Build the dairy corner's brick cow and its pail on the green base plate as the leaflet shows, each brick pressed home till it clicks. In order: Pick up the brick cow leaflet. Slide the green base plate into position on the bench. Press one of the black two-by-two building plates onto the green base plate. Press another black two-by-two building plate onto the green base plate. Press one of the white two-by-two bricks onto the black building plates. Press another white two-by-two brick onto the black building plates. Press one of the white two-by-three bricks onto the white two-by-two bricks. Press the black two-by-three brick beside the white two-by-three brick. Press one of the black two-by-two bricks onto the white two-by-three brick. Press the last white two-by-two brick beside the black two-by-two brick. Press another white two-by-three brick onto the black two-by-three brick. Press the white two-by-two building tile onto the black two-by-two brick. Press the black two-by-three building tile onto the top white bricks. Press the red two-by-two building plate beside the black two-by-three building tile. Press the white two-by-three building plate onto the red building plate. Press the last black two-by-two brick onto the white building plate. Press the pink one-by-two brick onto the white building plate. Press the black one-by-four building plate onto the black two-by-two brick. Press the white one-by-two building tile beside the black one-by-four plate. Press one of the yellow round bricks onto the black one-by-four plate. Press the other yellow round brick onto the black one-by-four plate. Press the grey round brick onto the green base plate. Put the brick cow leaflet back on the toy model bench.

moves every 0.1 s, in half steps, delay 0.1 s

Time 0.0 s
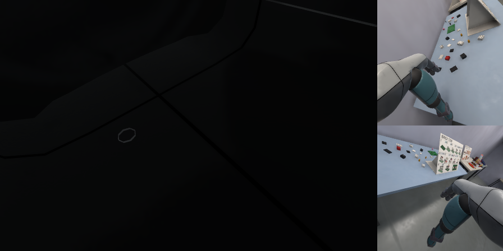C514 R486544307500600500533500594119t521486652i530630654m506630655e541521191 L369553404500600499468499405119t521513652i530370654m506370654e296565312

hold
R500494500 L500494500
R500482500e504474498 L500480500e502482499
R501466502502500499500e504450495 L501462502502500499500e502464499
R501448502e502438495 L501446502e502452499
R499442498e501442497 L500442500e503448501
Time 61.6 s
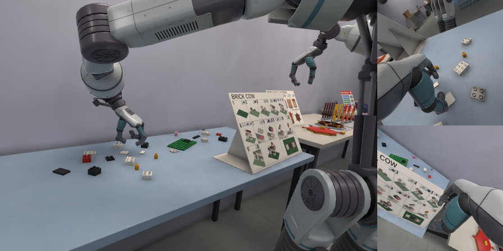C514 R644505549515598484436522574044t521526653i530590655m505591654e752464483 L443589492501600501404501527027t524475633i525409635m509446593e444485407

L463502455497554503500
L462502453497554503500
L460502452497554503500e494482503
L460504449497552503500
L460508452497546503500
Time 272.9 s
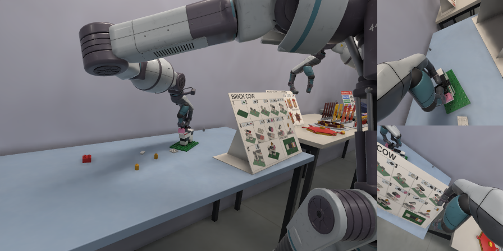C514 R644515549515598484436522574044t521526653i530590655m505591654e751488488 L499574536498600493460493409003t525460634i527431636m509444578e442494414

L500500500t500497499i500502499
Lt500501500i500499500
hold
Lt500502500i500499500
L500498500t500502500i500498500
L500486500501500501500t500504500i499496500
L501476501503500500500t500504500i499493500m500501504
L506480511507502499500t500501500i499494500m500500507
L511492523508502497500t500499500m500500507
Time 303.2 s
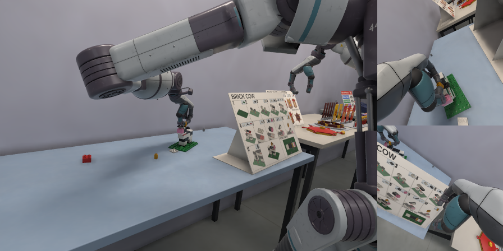C514 R644515549515598484436522574044t521526653i530590655m505591654e751489488 L499571533502600502456503410002t524459632i528430634m508444578e447508403

L500504503
L500506503
L499506504
L497504500t503489496i502511495
Lt503488495i502512494
hold
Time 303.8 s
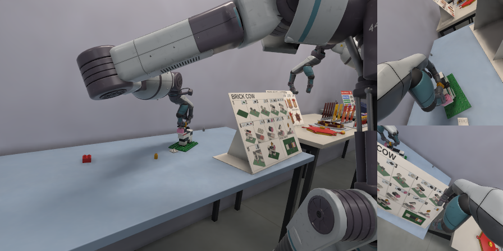C514 R644515549515598484436522574044t521526653i530590655m505591654e751489488 L499571534502600502456502410002t524459633i529430635m508444578e447509403

L500504497i501513493
L501506499
L501508499
L500510500
L499512501
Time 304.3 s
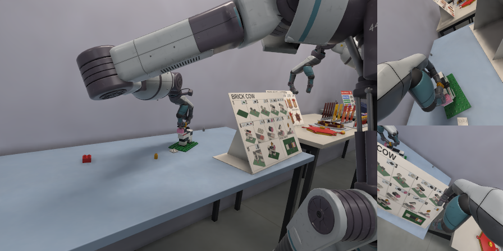C514 R644515549515598484436522574044t521526653i530590655m505591654e751489488 L499572533502600502456503410002t524459632i528430635m508444578e447509403

hold
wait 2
L500506500t501493498i501506497
L500500500t500499500i500501500
Lt500501500i500499500
hold
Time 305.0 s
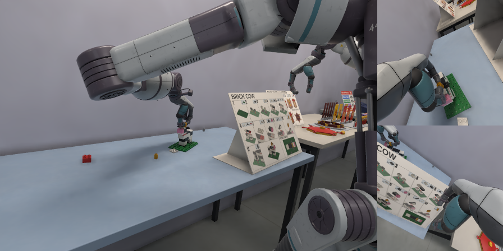C514 R644516549515598484436522574044t521526653i530590655m505591654e751489488 L499572534502600502456503410003t524460632i528430634m508444578e447509403

Lt500501500i500499500
Lt500501500i500499500
Lt500505500i499495500m500500501
L500496500t500509500i498487500m500501506
L500478500t500511500i498485500m500501507
L497458497t500507501m500500507
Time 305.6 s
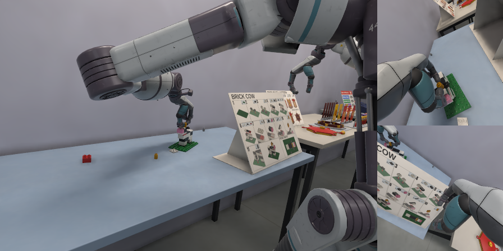C514 R644515549515598484436522574044t521526653i530590655m505591654e751489488 L499572534502600502456502410013t524467632i527423634m508444580e447509403

L489456480500498500500t500502501m500500507
L482466462t500498501i500499501m500500507e479442465
L475482452500498500500t500498500m500501506e492470449
L472494449499498501500e511516438
L469502449497496500500e526546432
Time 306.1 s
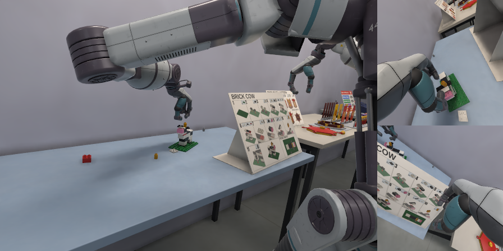C514 R644516549515598484436522574044t521526653i530590655m505591654e751489488 L495563527501600503458503409023t524472633i525412635m508445592e443499396

L463510443e534552424
L456528428499496501500
L451544419499494501500
L448562414499492501500
L446574415499492501500
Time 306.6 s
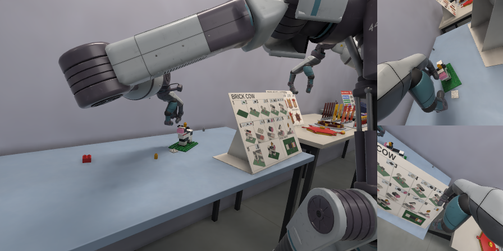C514 R644516549515598484436522574044t521526653i530590655m505591654e751488488 L483569507501600502462502407022t524471633i525412635m508446593e455512369

L446578418496492501500
L453572431496494501500
L468562450499496501500
L483542472
L493520487
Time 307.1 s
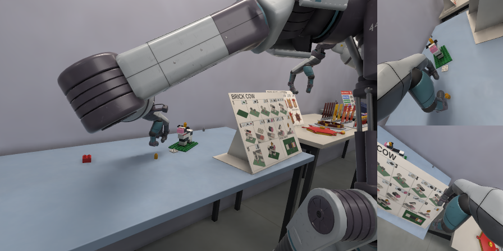C514 R644515549515598484436522574044t521526653i530590655m505591654e751488488 L472586489501600501467501406022t524471633i525412635m508446593e464515354

hold
hold
hold
L496520499t500497500i500503500
L490540496499500501500t500496500i500505500
